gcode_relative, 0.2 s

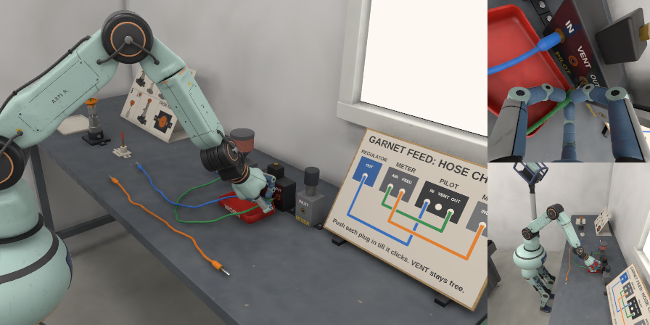R 605 -133 893, 65 7 -75, 46 -82 33, 11, tips 0 -14 132, 10 5 131, -12 8 132. Base. Camera -89 -1036 1533, 51 75 -42, 83 -56 0

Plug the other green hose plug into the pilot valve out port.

G91 G1 X2.5 Y0.0 Z0.0 A0.1 B0.2 C0.0 S0.0
M100 (thumb) -0.5 3.1 -2.1
M100 (index) -6.4 -2.2 -4.5
M100 (middle) 4.4 -3.1 -4.0
